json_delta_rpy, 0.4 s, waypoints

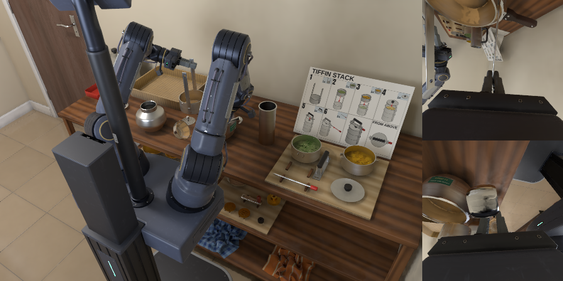R 406 -45 173, -6 47 -88, -96 -27 -7, 15. L 590 174 311, 32 -89 -31, 94 34 0, 3. Base. Camera -537 -653 1012, 64 44 -63, 52 -85 -7

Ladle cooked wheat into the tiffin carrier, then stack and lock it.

{"right": {"position": {"x": -21.7, "y": 19.3, "z": -88.7}, "rotation": {"roll": 17.7, "pitch": 9.0, "yaw": -9.5}, "grip": 0.00}, "left": {"position": {"x": -0.1, "y": -0.1, "z": 0.7}, "rotation": {"roll": -0.3, "pitch": 0.3, "yaw": 0.0}, "grip": 0.01}}
